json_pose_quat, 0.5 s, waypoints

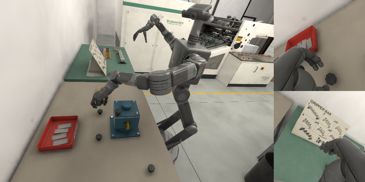R 333 -386 365, 0 0 -100, 100 0 0, 96, tips 15 -12 123, 21 106 124, 4 106 125, -13 107 122, -28 104 102. L 553 288 78, 0 0 -100, -87 -49 0, 42, tips 16 -18 124, 24 -76 125, 6 -75 125, -10 -40 66, -22 -39 60. Base. Camera 373 945 641, -5 -84 -54, -99 -2 13
{"right": {"position": [0.333, -0.386, 0.365], "rotation": [0.001, -0.707, -0.707, 0.001], "gripper": 0.096, "thumb": [0.015, -0.012, 0.123], "index": [0.021, 0.106, 0.124], "middle": [0.004, 0.106, 0.125], "ring": [-0.013, 0.107, 0.122], "little": [-0.028, 0.104, 0.102]}, "left": {"position": [0.553, 0.288, 0.078], "rotation": [0.001, 0.863, -0.505, 0.000], "gripper": 0.042, "thumb": [0.016, -0.018, 0.124], "index": [0.024, -0.076, 0.125], "middle": [0.006, -0.075, 0.125], "ring": [-0.010, -0.040, 0.066], "little": [-0.022, -0.039, 0.060]}, "base": [0.000, 0.000, 0.000]}

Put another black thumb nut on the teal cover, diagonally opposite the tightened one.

{"right": {"position": [0.332, -0.386, 0.365]}, "left": {"position": [0.555, 0.289, 0.031], "rotation": [-0.004, 0.873, -0.488, 0.001], "thumb": [0.016, -0.017, 0.124], "middle": [0.005, -0.075, 0.125], "ring": [-0.010, -0.040, 0.065]}}
